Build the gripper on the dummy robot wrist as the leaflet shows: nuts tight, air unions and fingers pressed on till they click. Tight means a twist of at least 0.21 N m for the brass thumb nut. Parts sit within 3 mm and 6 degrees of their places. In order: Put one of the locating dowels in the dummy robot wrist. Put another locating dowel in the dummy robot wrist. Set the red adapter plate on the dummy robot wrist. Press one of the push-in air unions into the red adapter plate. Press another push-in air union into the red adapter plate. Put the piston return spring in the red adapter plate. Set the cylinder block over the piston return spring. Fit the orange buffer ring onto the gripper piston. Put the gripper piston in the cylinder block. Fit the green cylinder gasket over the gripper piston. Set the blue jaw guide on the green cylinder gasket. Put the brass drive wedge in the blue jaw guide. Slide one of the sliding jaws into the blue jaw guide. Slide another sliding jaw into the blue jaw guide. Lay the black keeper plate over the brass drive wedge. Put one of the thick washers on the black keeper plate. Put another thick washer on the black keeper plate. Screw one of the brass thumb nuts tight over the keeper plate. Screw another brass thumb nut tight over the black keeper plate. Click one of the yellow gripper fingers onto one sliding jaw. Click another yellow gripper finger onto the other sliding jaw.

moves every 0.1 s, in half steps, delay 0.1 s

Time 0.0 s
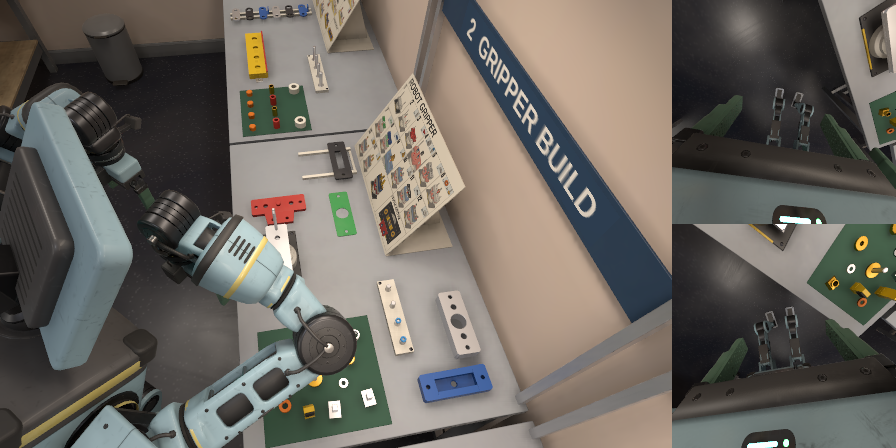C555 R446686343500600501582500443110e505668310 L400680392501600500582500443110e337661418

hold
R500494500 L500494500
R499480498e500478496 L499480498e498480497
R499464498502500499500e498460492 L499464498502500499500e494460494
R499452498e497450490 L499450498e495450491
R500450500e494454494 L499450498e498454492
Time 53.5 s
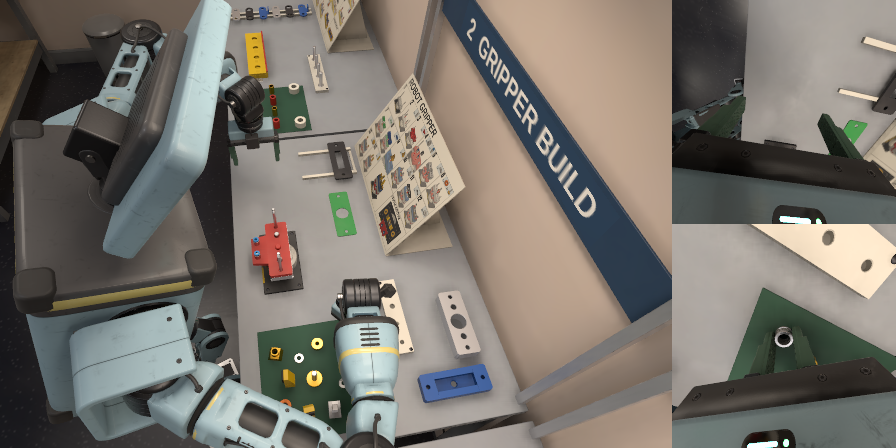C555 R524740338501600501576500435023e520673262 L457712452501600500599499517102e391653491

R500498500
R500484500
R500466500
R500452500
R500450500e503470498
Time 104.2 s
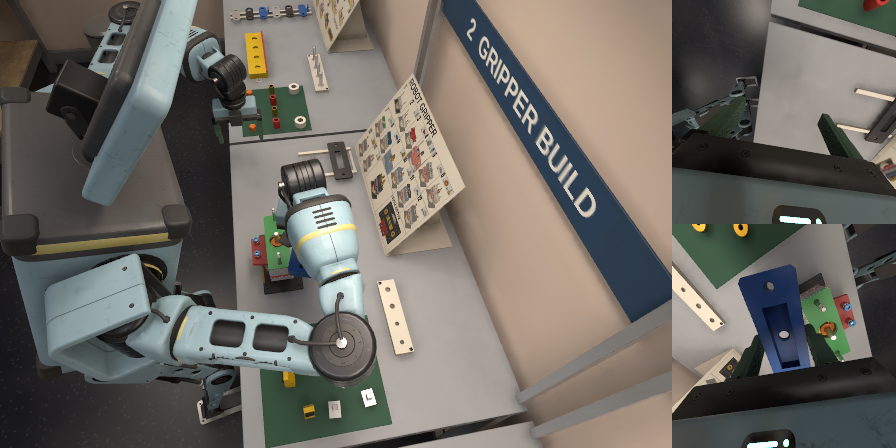C555 R492697377500600501400500507056e513652303 L444712473501600500599499517102e378653512

R432506550501470502500
R455512534501480502500
R479514515
R493510504500498500500
R500504500
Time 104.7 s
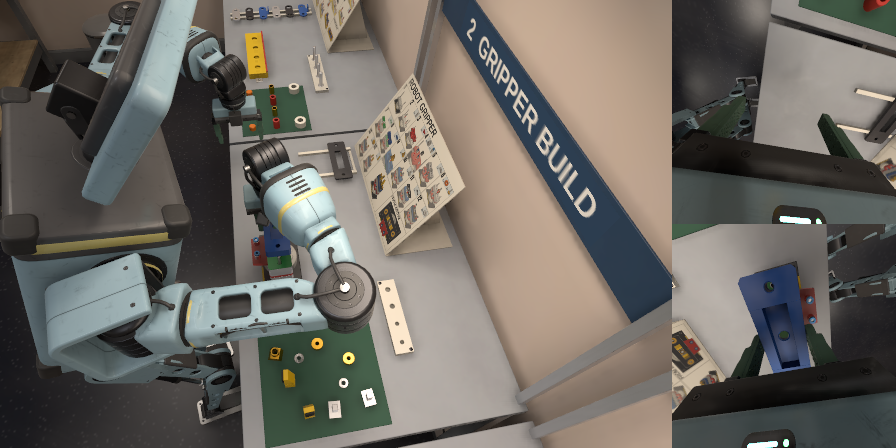C555 R476700389500600500401500484056e514653321 L444712473501600500599499517102e378653512

hold
R500498500
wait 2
R498500501502498499500
R498504501503498498500
R498506501503500498500
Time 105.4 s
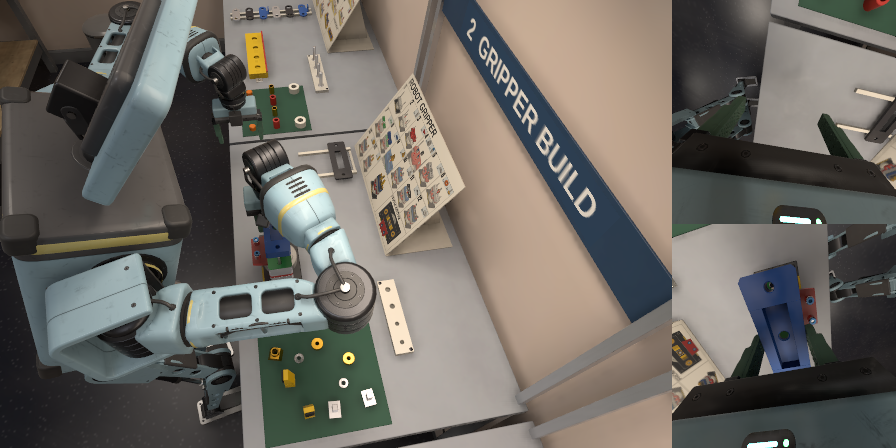C555 R476701389500600501401500483056e514654321 L444712473501600500599499517102e377653512

R500508500
R499514498
R499520498
R500532500
R498542501e500518500
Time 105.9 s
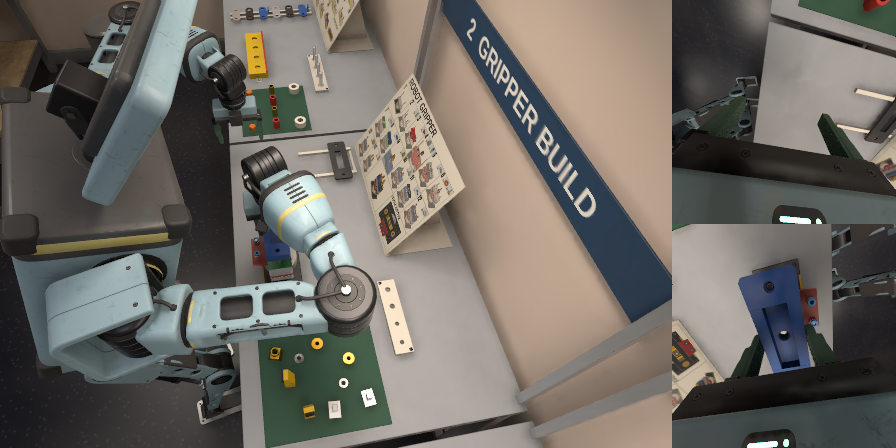C555 R476705389501600502401501483056e514656321 L444712473501600500599499517102e377653512

R498536501
R500524500
R499510498
hold
hold
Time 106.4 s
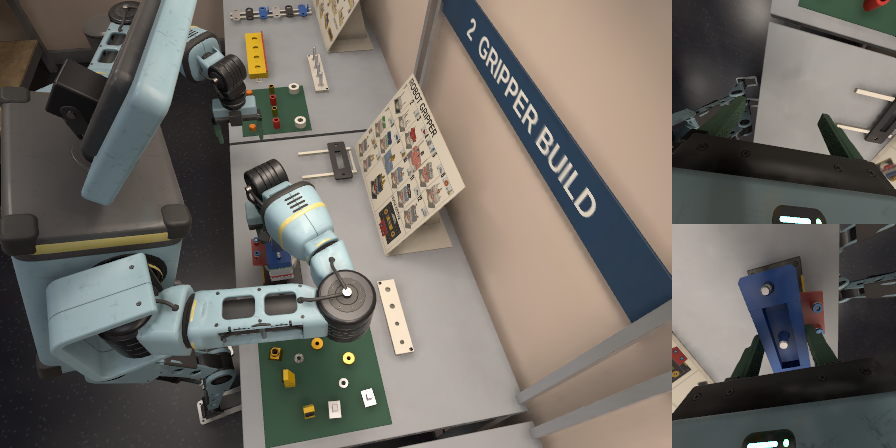C555 R476713389501600502401501483056e514660321 L444712473501600500599499517102e377653512

R500502500500500500514
R500502500500500500508
hold
hold
hold
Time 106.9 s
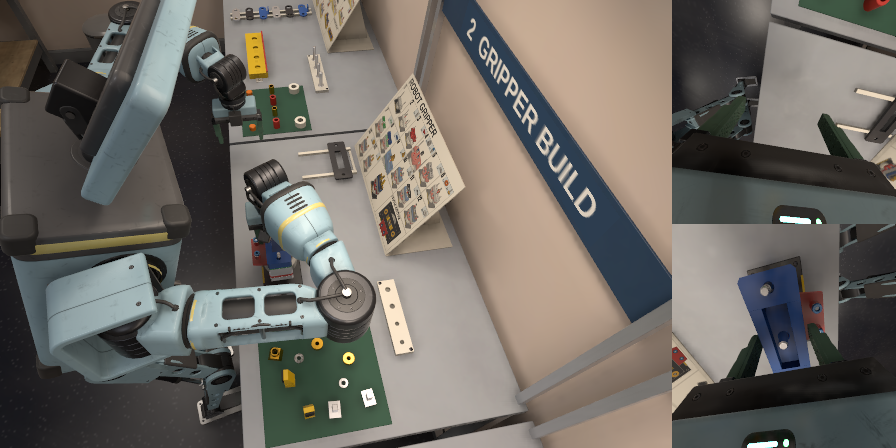C555 R476713389501600502401501483064e514660321 L444712473501600500599499517102e377653512

hold
R500480500
R501458497500498500500
R507440484498486501500
R515436463498472501469
R529452434498450501500
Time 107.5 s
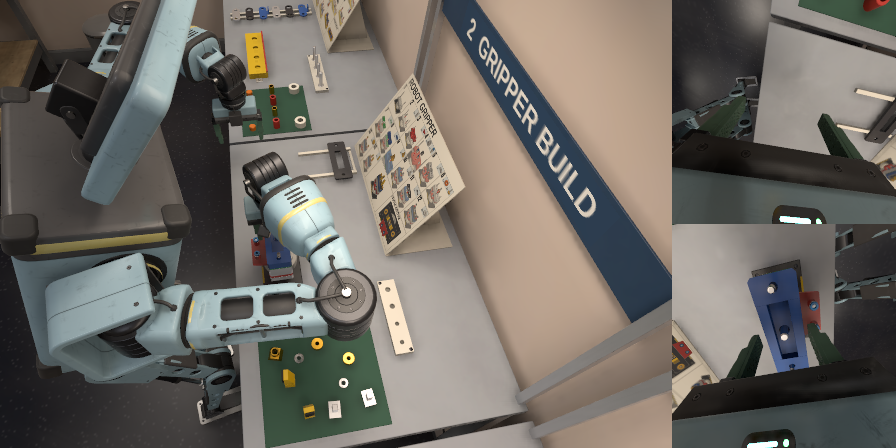C555 R477706387500600502402501479064e514656319 L444712473501600500599499517102e377653512

R538478410498430501500
R541494399500422500500
R542500398499420498500
R542514401499420498500
R539530405498424501500e457520384
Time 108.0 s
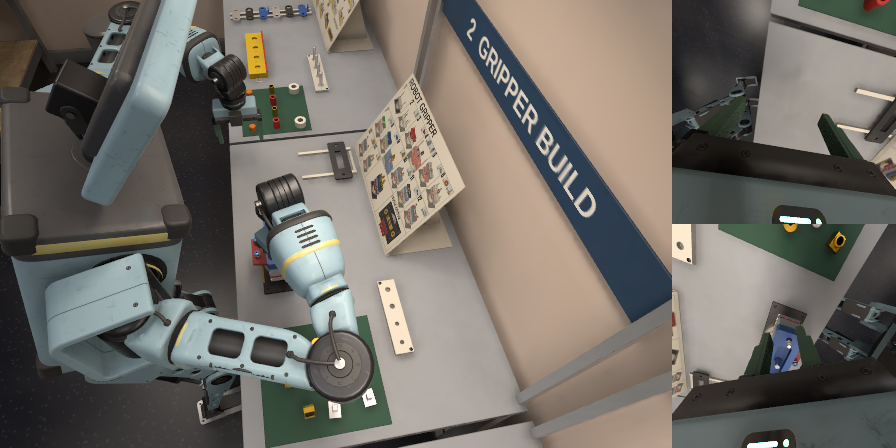C555 R486699364500600502433501426033e511656292 L444712473501600500599499517102e377653512

R532560421498438501500e457526403
R522580443499454498500
R515574466499470498500
R508554482500484500500
R502530492500494500500
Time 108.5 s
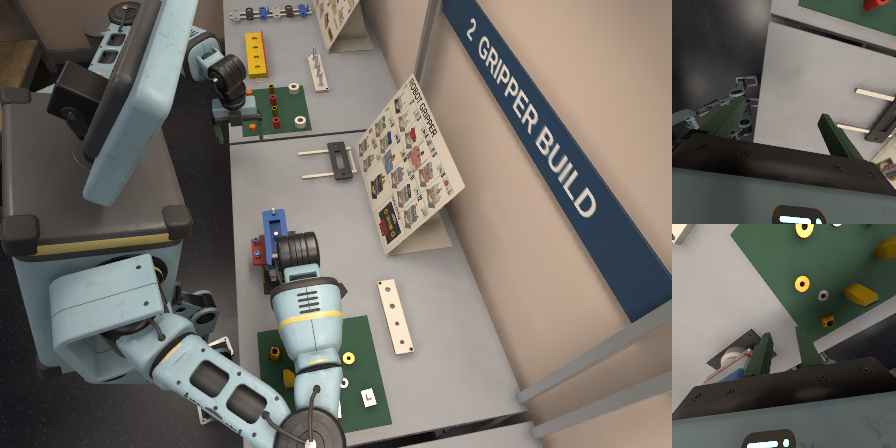C555 R494715346500600501478501403033e501664269 L444712473501600500599499517102e377653512

hold
hold
hold
hold
B500500499
B498502489
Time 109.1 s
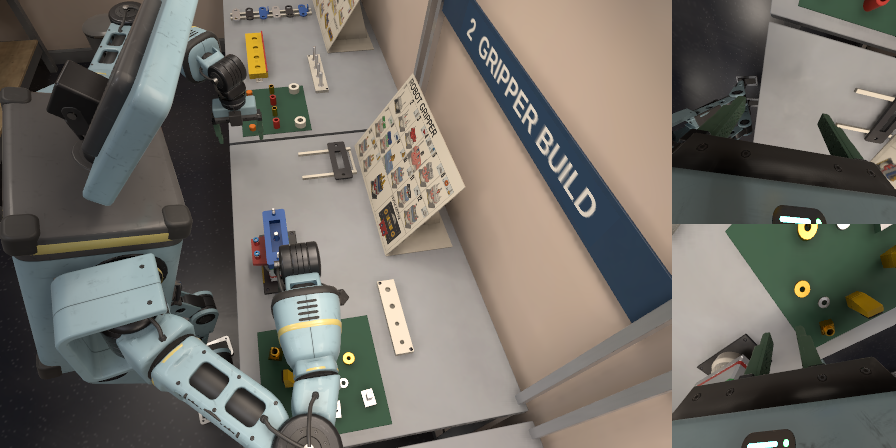C555 R494718345500600501480501402033e500665267 L444712473501600500599499517102e377653512

B496506472
B494511455
B492514445
B492514441
B493513446
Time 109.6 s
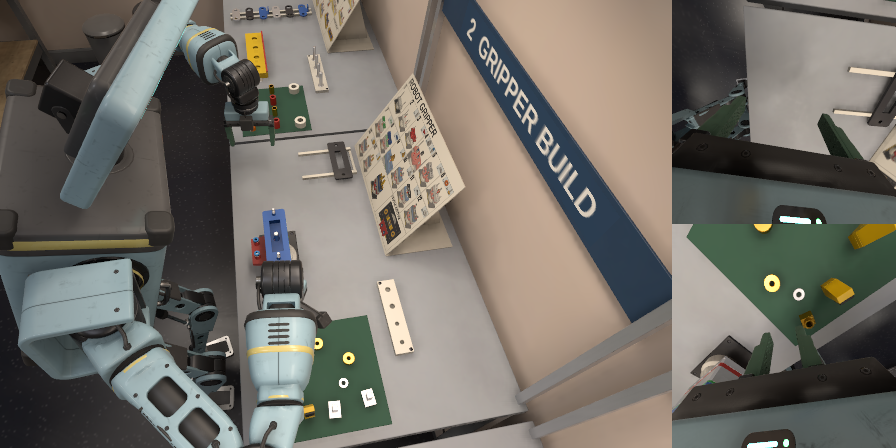C555 R486718334500600501466501406033e484665258 L454712468501600500600499503102e391653516

B494510459
B496505477
hold
hold
hold
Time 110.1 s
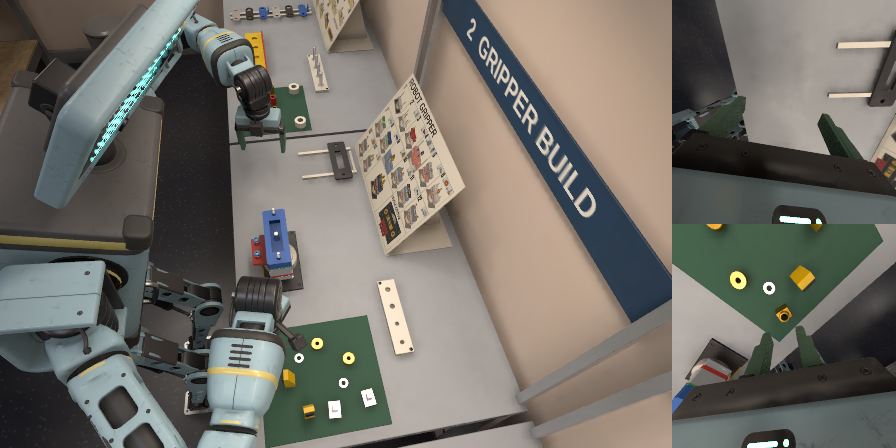C555 R478718327501600501457501410033e465665250 L461712463501600500600499492102e406653518

hold
hold
hold
hold
hold
R500512500
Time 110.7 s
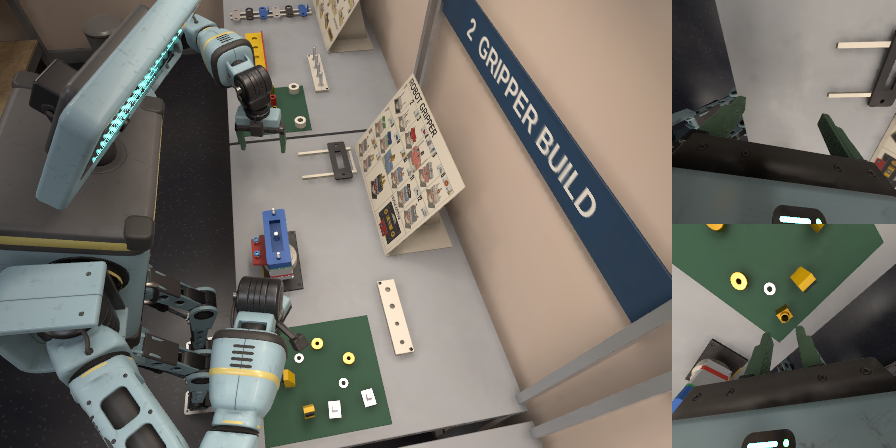C555 R478718327500600501457501410033e465665251 L461712463501600500600499492102e406653517

R500526500
R497540499
R499548498
R499542498
R499530498
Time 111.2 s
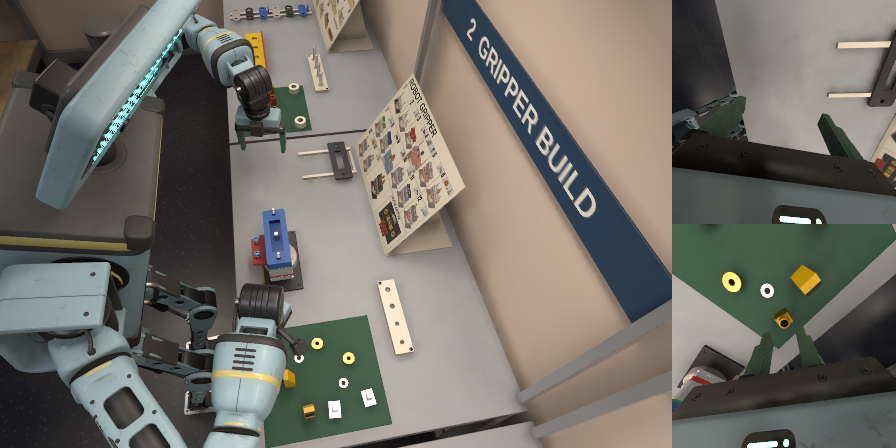C555 R478726327500600501457501410033e465669251 L461712463501600500600499492102e406653517

R500516500
hold
hold
hold
R500514500
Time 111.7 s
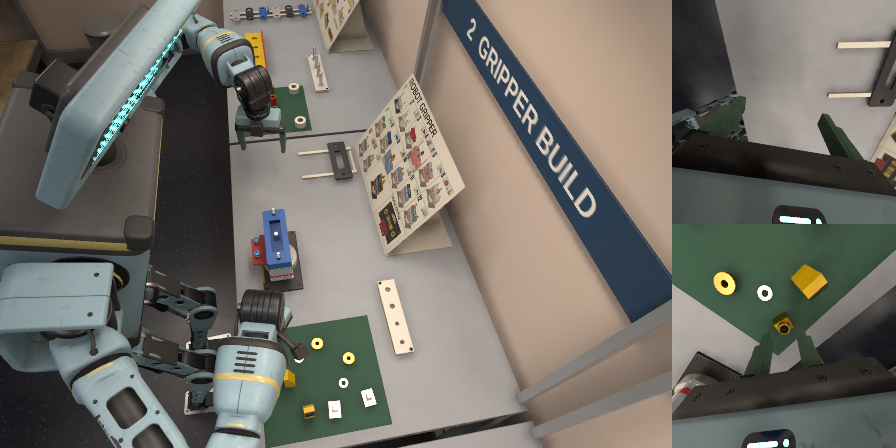C555 R478731327500600501457501410033e464671251 L461712463501600500600499492102e406653517

R501526497497500499500
R499530498
R500526500499500498500
R500516500
R500506500
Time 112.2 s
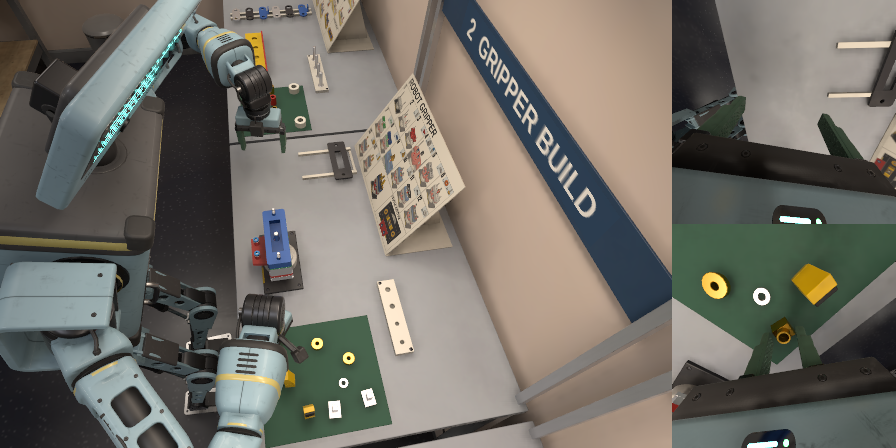C555 R478737326501600499457500410033e465673251 L461712463501600500600499492102e406653517

hold
R500500500500500500467
hold
hold
hold
R500496500
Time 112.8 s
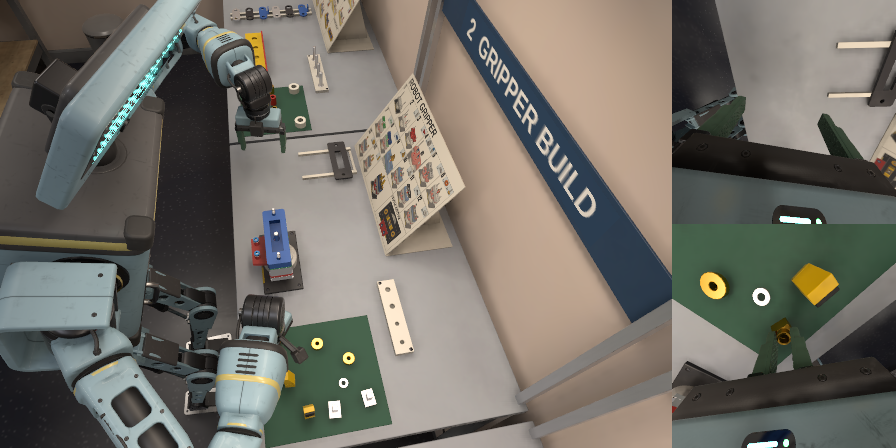C555 R478737326501600499457500410018e465674251 L461712463501600500600499492102e406653517

R500482500
R502466499
R500454500
R500450500
R500468500
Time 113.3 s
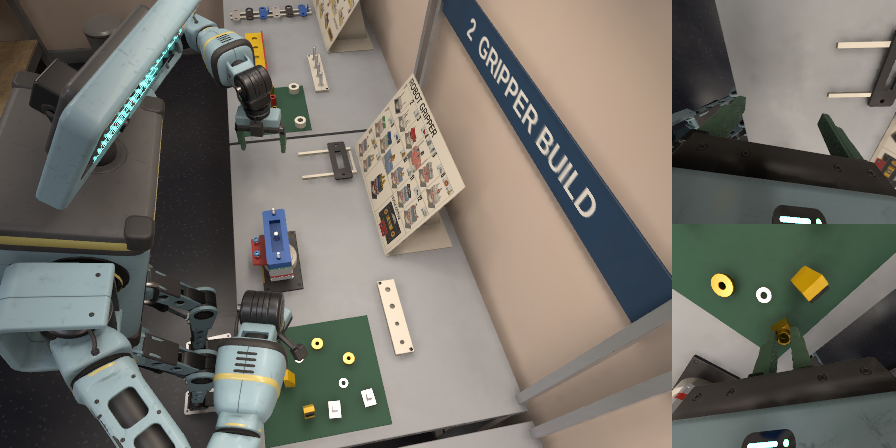C555 R478731326501600499457500410018e465671251 L461712463501600500600499492102e406653517

R500490500
hold
hold
R501482518500510500500e517488513
R501460537500522500500
R499440557500534500500
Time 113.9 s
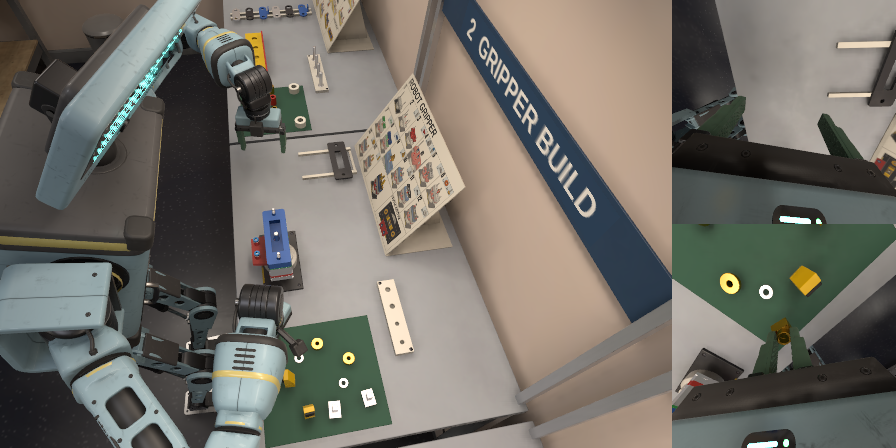C555 R478725328501600500454500411018e466669252 L461712463501600500600499492102e406653517

R498426571500542500500
R498416580500548500500
R497412585501552502500e561454587
R498420594503556501500e555450598
R497434602502562499500e549452606
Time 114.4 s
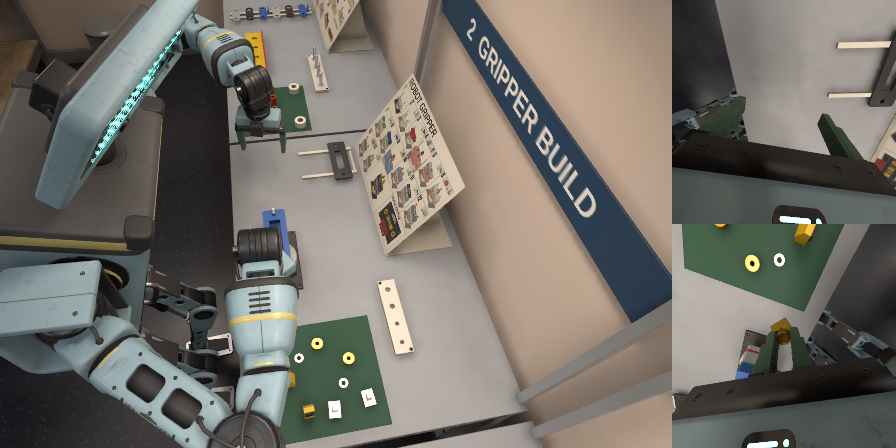C555 R478705347500600500423500436018e482661271 L461712463501600500600499492102e406653517

R496460611500568500500
R496482619500572500500
R495498617503572501500
R496508607503566501500
R498522575502546499500
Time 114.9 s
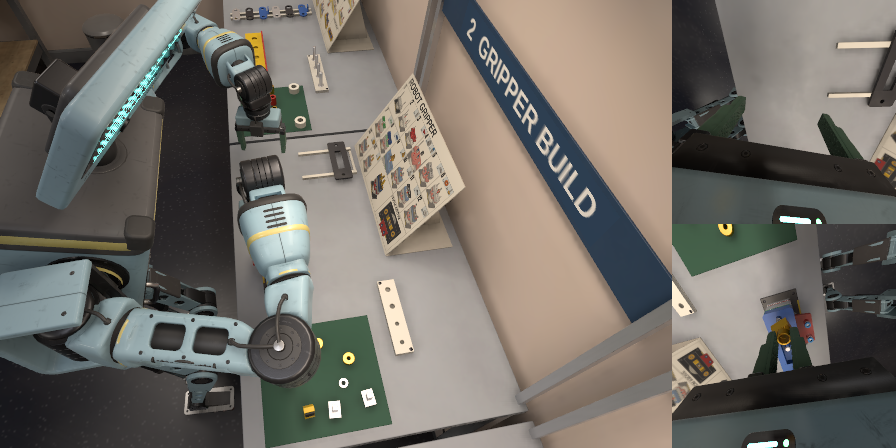C555 R476695377500600500400500494018e492652302 L461712463501600500600499492102e406653517

R499532542502526499500
R500528519502512499500
R500518504
R500508500
hold
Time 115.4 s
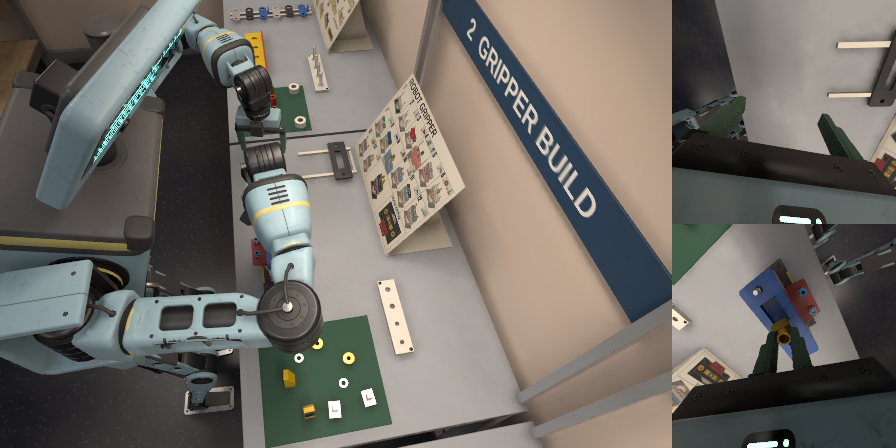C555 R476701389500600501402500518018e493655314 L461712463501600500600499492102e406653517

hold
R502502499
R500506500
R500510500
R500514500
R500518500
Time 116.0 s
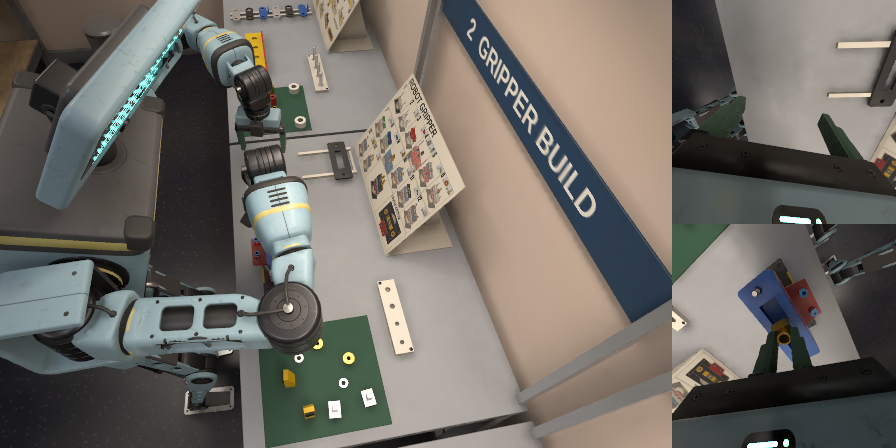C555 R476703389500600501402500518018e493656313 L461712463501600500600499492102e406653517

R498522501
R500524500
R500522500
R500514500
hold
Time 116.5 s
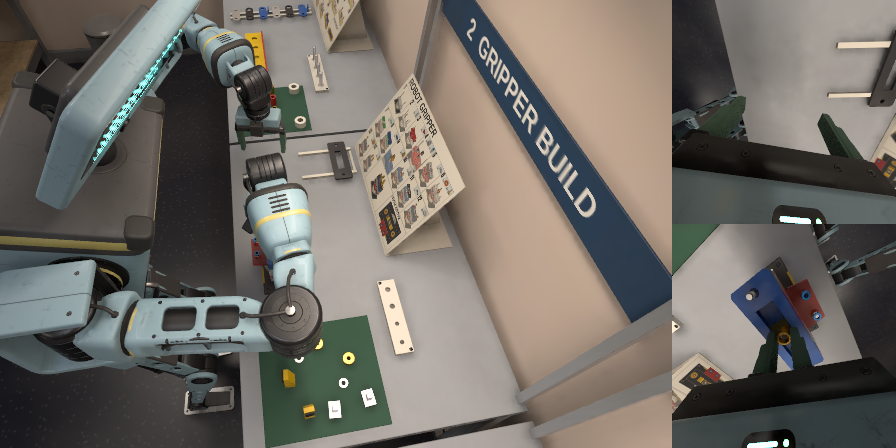C555 R476708389500600501402500518018e493659313 L461712463501600500600499492102e406653517

hold
R500502500500500500514
R500502500500500500509
hold
hold
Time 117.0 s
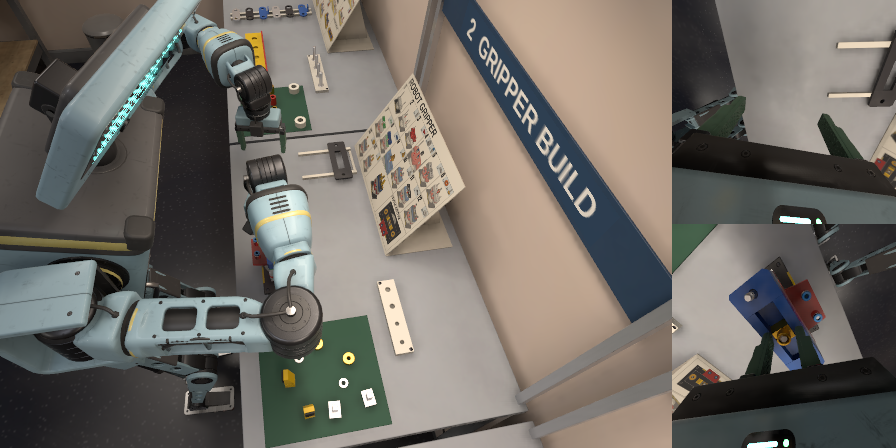C555 R476709389500600501402500518027e493659313 L461712463501600500600499492102e406653517

hold
hold
R500482500
R503464494
R513454471500498500500
R523456445500494500503e497472439
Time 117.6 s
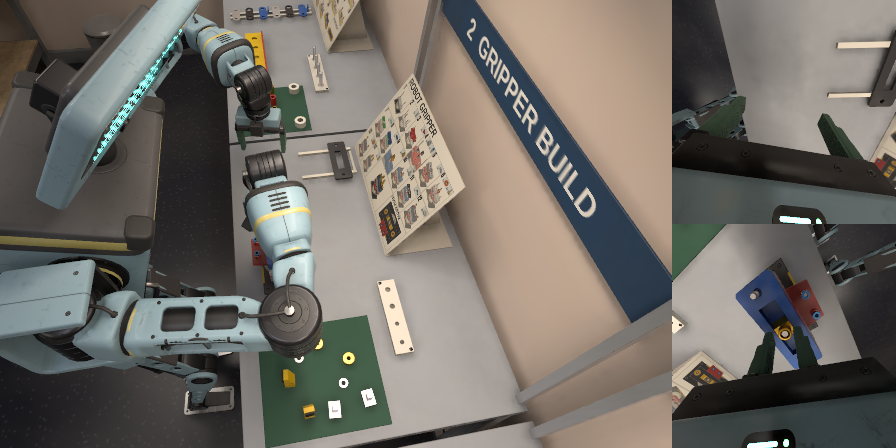C555 R476704388500600501402500518027e493657313 L461712463501600500600499492102e406653517

R534470415500492500500
R540490395500492500500
R544504386498492501500
R545510388498492501503
R544520390500490500495
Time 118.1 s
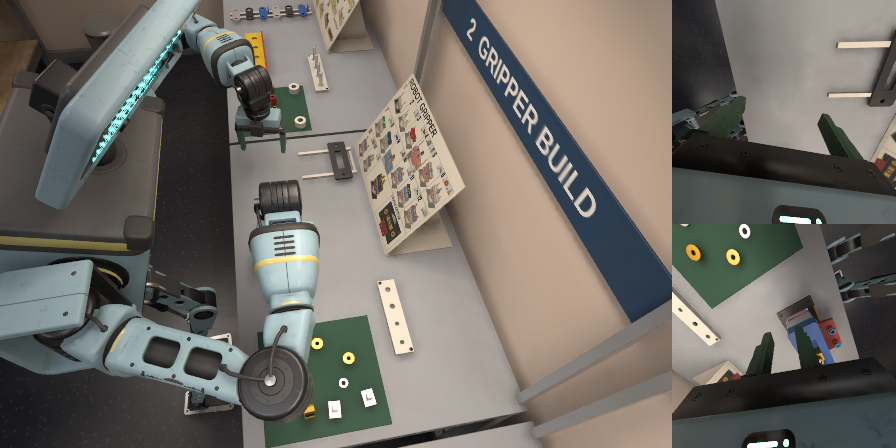C555 R487700362500600501401500510030e489655288 L461712463501600500600499492102e406653517

R543528391500490500500
R541534392498492501500
R542536394498492501500e444512417
R542536394500492500500e440508422
R544536393499492498500e439510432
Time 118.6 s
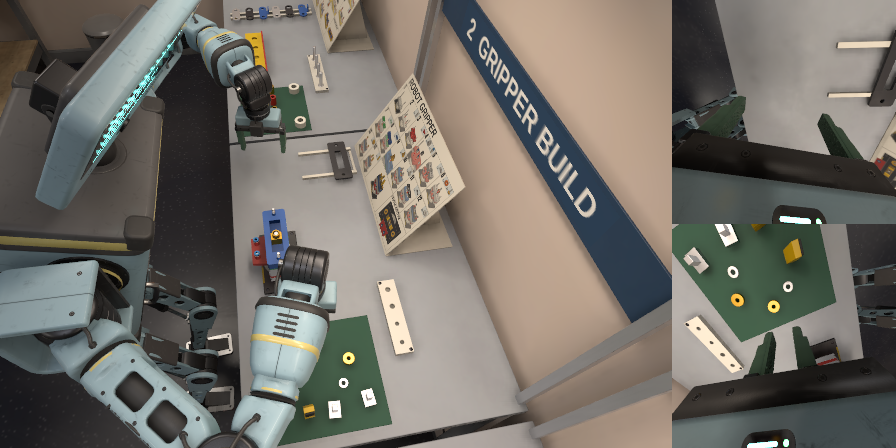C555 R498708332500600501400500502025e476660262 L461712463501600500600499492102e406653518

R543536391499490498500e439510441
R542536394499490498500
R539538401498492501500
R534532412498494501500
R524528435499496498500
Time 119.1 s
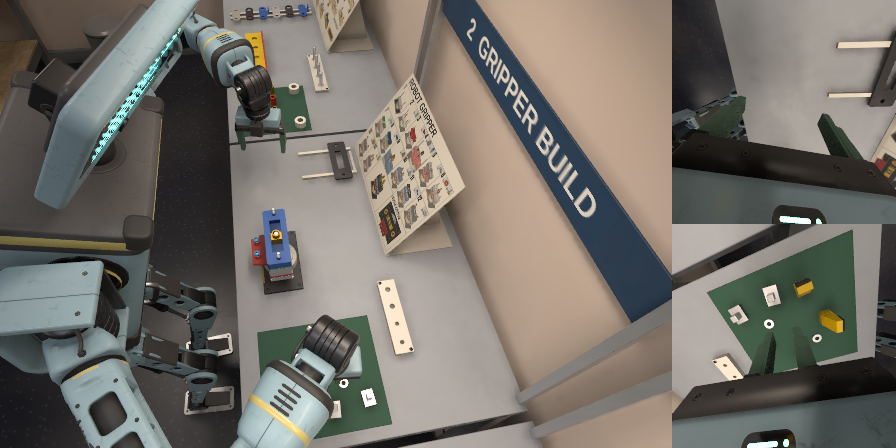C555 R510718304500600501400500494025e460663246 L461712463501600500600499492102e406653517

R517522458499496498500
R508512479
hold
hold
hold
hold
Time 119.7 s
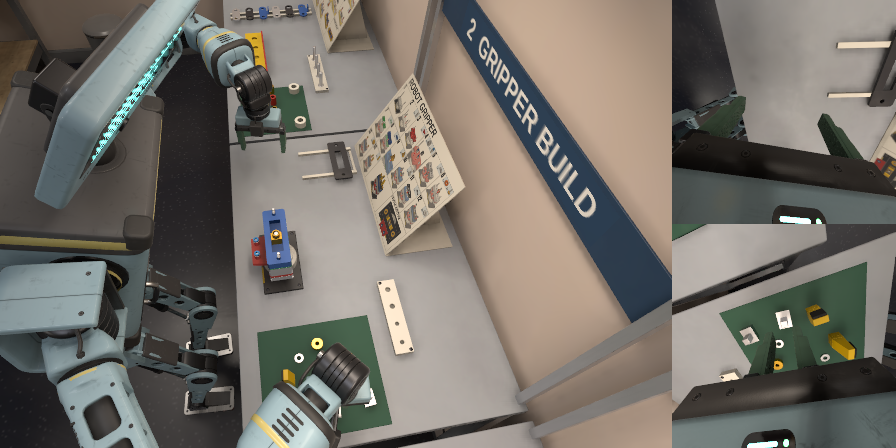C555 R513722296500600500400500492025e456664244 L461712463501600500600499492102e406653517

R499520503
R499540503
R499548503
R499544503
R498542501
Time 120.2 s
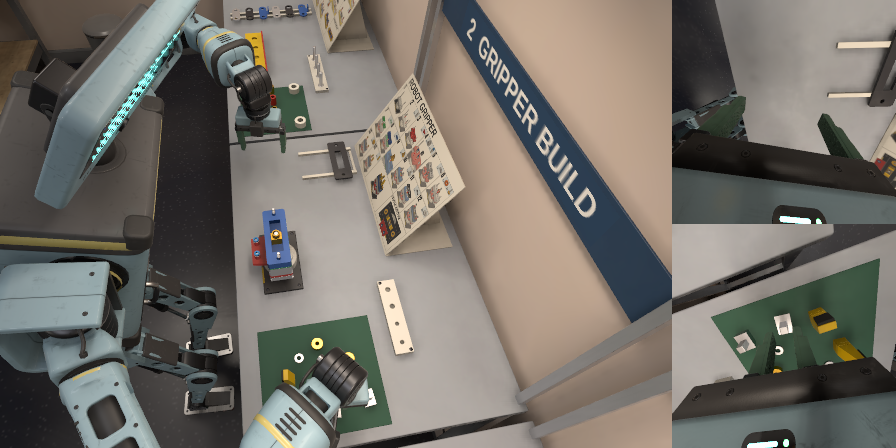C555 R513729297500600500400500492025e457666244 L461712463501600500600499492102e406653517

R500536500
R500522500
hold
hold
R499500498501500502475
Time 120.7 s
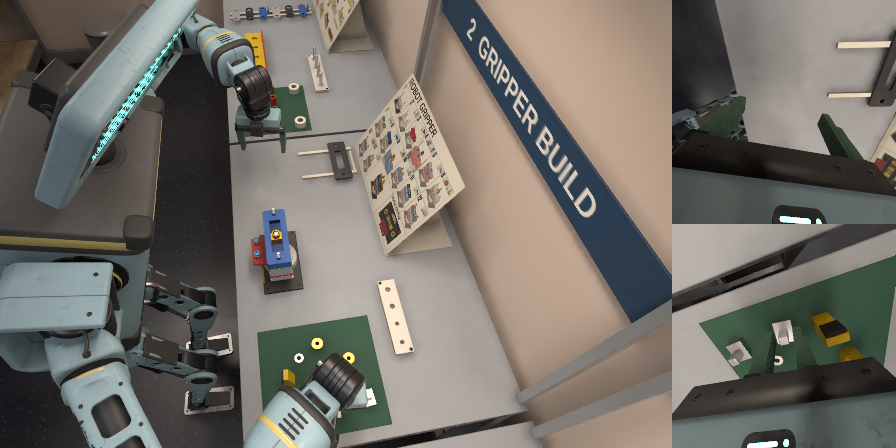C555 R513736297500600500400500492025e457668245 L461712463501600500600499492102e406653517

hold
R500500500500500500500
hold
R500496500
R500482500
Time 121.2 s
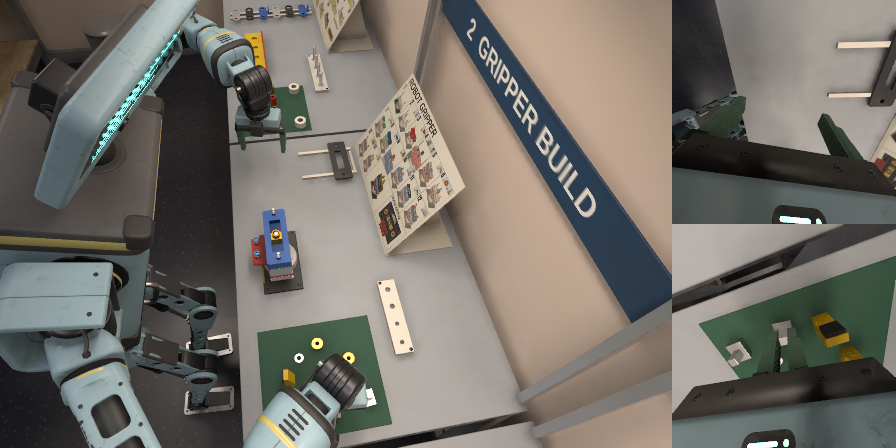C555 R512736297500600500400500492011e457668245 L461712463501600500600499492102e406653517

R500466500
R500452500e497480495
R501450502e501478497
R501468502
R500488500
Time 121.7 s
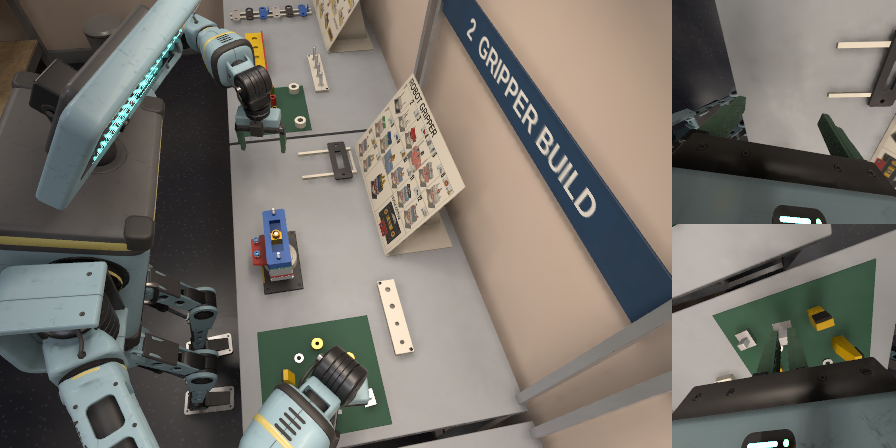C555 R512726297500600501400500492011e457665244 L461712463501600500600499492102e406653517

hold
hold
R499480503
R496458514
R487444540
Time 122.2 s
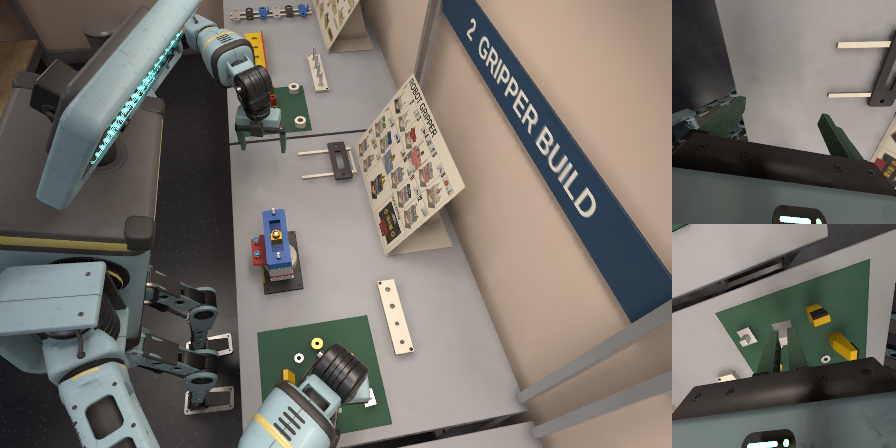C555 R512722297500600501400500492011e457664244 L461712463501600500600499492102e406653517

R474444571500498500500
R465448595
R459452608500498500500
R458456613501496502500e560484555
R458458613e563480567
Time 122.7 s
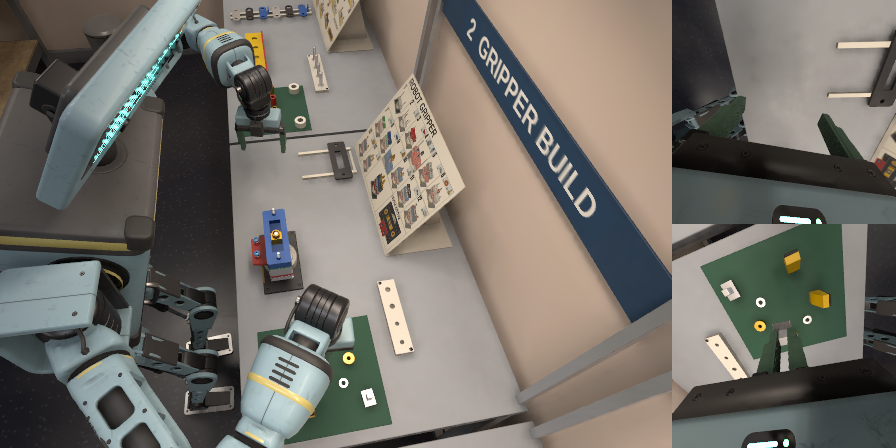C555 R504708320500600500400501490011e466661251 L461712463501600500600499492102e406653517

R457458611500498500500e561480573
R458456613502498499500e560478583
R456462614501496502500e558478591
R458462613500496500500e553474601
R456472614e546478610
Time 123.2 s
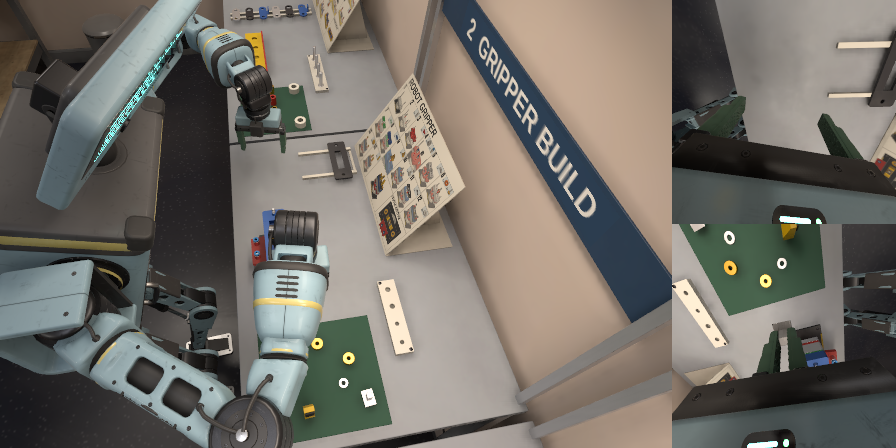C555 R492697351500600500401500487011e482655272 L461712463501600500600499492102e406653517

R455482617502498499500e538484612
R454492620503496501500e530486617
R455498617e519488623
R457508611500496500500e511496617
R461518599e503502603
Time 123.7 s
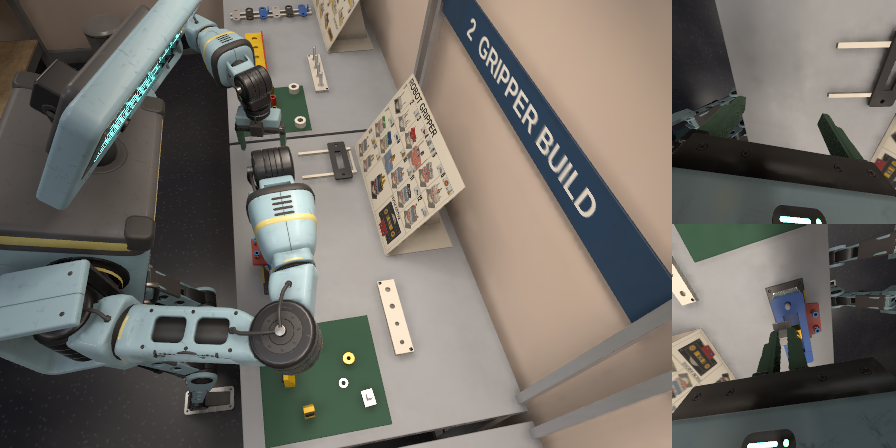C555 R480694383500600500401500485011e492651304 L461712463501600500600499492102e406653517

R474532566502498499500
R487540533
R497532511
R499520503
R500508500
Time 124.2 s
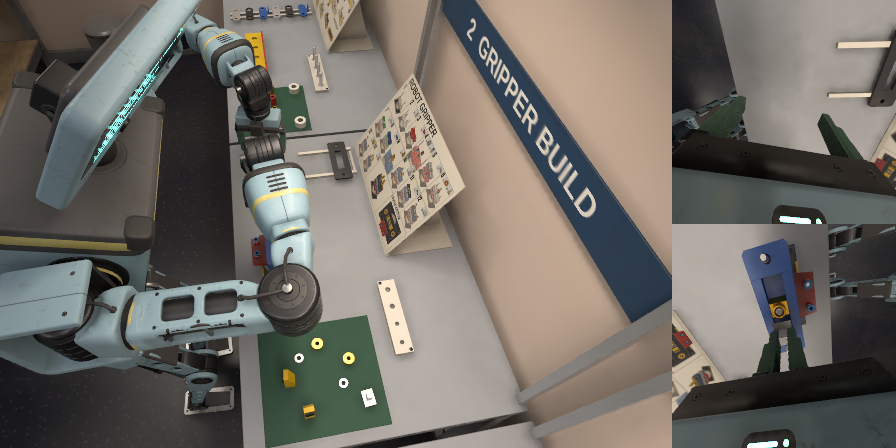C555 R475702395500600501401500483011e492654320 L461712463501600500600499492102e406653517

hold
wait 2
R502502499
R500506500500498500500
R500508500
R500510500
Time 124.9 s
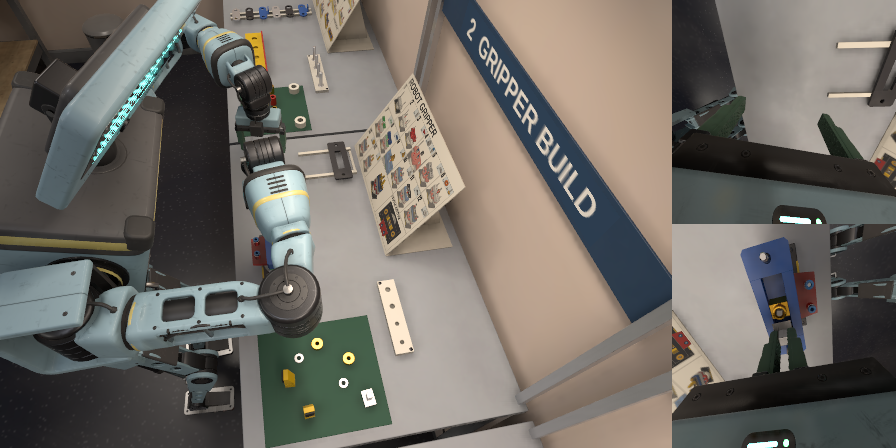C555 R475703395500600501401500483011e492655320 L461712463501600500600499492102e406653517

R500512500
R500514500
R500514500
R500514500
hold
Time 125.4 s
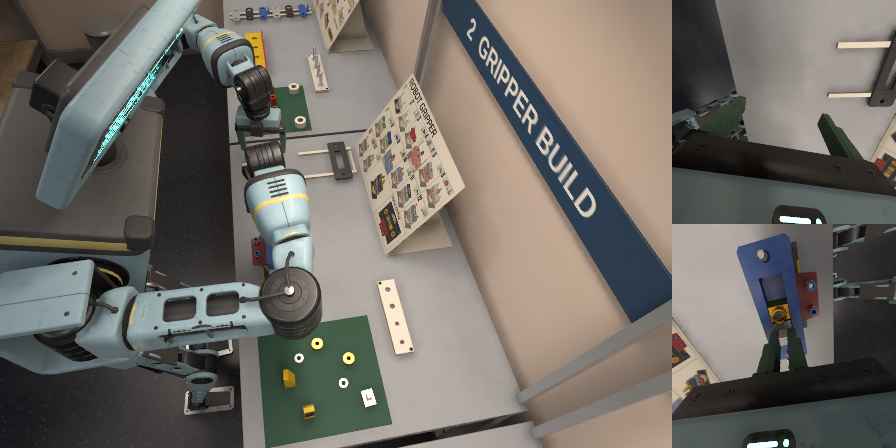C555 R475707395500600501402500483011e492657320 L461712463501600500600499492102e406653517

hold
hold
R500502500500500500514
R500502500500500500508
hold
hold
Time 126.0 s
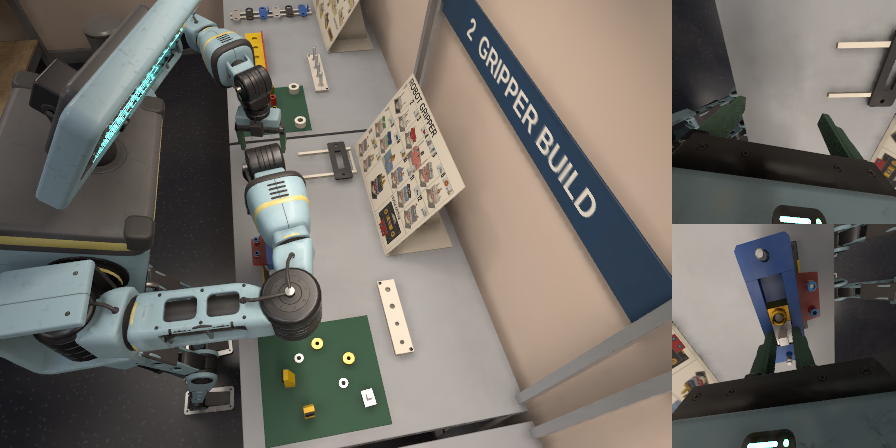C555 R475708395500600501402500483019e492657320 L461712463501600500600499492102e406653517

hold
hold
R500482500
R502464496
R512456481
R525460460498500501506
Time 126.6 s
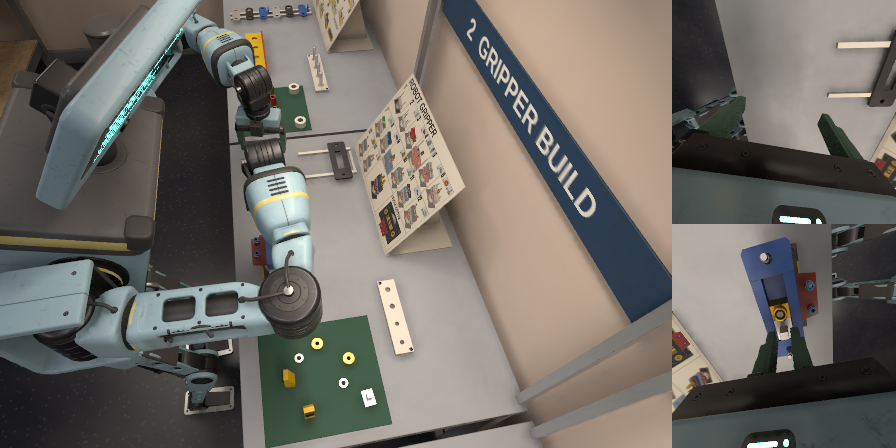C555 R475703395500600501402500482019e492655320 L461712463501600500600499492102e406653517

R543474431498498501500
R556492409
R560502397500498500500
R562504396500498500500
R563510398500498500500
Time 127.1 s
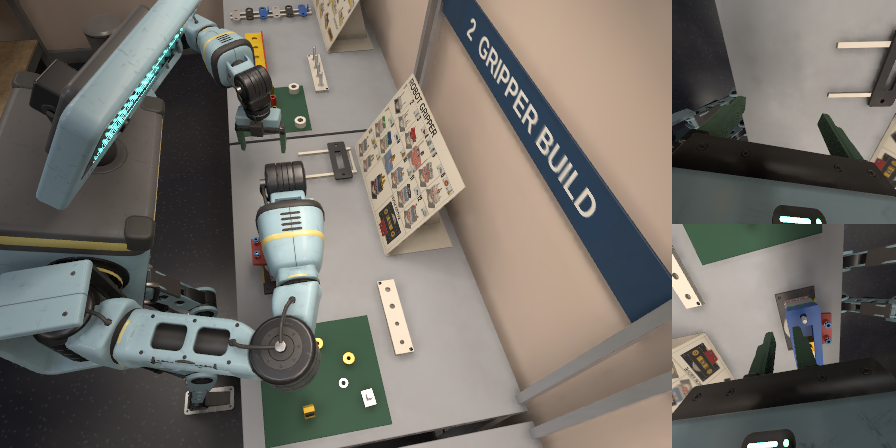C555 R488699373500600501402500481025e492654299 L461712463501600500600499492102e406653518

R561518399500496500500e470510406
R559530400e467512413
R560538402
R559544403498498501500
R560544404
